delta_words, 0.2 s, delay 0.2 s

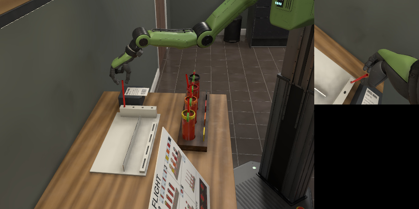R -195 607 1140, 0 100 0, -100 0 4, 24, tips 15 27 125, 23 66 125, 7 66 125, -10 40 66. Base. Camera 1644, -3 55 84, 100 6 0

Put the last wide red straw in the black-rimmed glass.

R down 9 tipaway 0 open 1t500500500m500500500r500500500 B500500500
